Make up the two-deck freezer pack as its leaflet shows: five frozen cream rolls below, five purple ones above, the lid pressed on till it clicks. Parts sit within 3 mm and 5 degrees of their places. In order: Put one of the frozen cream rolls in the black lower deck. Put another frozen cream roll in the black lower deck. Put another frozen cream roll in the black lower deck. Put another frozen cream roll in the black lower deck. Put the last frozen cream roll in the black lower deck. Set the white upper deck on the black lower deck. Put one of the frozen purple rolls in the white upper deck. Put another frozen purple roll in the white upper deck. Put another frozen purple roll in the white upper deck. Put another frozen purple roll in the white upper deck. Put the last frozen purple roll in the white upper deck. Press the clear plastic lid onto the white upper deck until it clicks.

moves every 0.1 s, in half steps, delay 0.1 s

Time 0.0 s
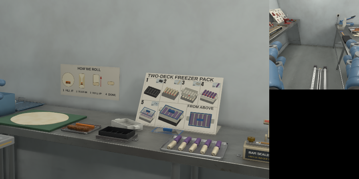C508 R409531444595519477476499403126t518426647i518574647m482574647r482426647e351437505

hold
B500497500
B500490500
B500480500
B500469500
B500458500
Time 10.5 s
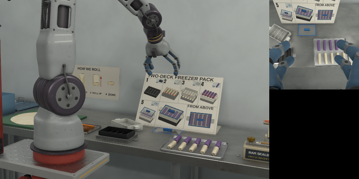C508 R532526585528580553592493461091t518444647i518552647m482552647r482448647e447432501

R541506489499502497500t500508500i500489500m500489500r500511500
R524504492t500508500i500489500m500489500r500511500
Rt500509500i500488500m500488500r500512500
R503500499t500509500i500488500m500488500r500512500
Rt500509500i500488500m500488500r500512500
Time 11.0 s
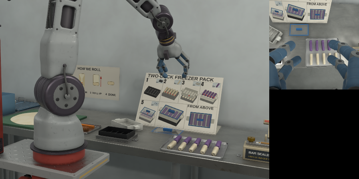C508 R542527582530580552592491461063t518456647i518536647m482536647r482465647e453433504

Rt500509500i500489500m500489500r500511500
Rt500510500i500494500m500494500r500506500
Rt500511500i500496500m500496500r500504500
Rt500511500
Rt500504499i500492498m500492498r500508498
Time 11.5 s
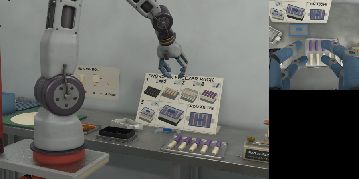C508 R542527582530580551592491461035t518471647i518522647m482522647r482478647e453433504

Rt500501500i500499500m500499500r500501500
R502506501t500502500i500499500m500499500r500501500e501508503
R501518503t500503500i500503500m500503500r500497500e499518504
R502530504i500502500m500502500r500498500e497528508
R502536501e496538509
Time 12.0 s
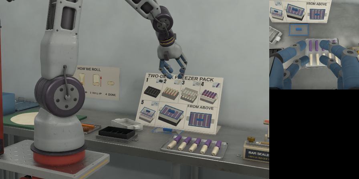C508 R542529582530580551592491461025t518478647i518519647m482519647r482481647e453434505

R502546501e496544509
R500554500e498546511
R500556500e500544512
R500552500e499544509
R498550499e497544508
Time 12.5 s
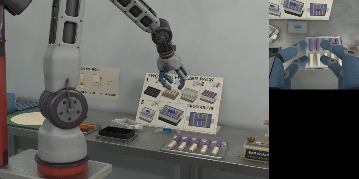C508 R542541582530580552591491461026t518479647i518521646m482521646r482479646e452445507

R498546499e496544507
R500542500e494544506
R500544500e496544507
R500546500e498544506
R498546499e497544505
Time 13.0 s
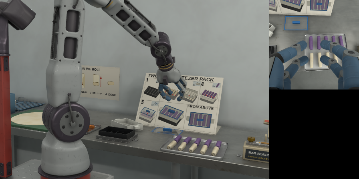C508 R542552582530580552592491461026t518479647i518521646m482521646r482479646e452456509

R498546499e497544505
R501544498e497544505
R501542498e495544504
R500542500e496544502
R498544499e498544503
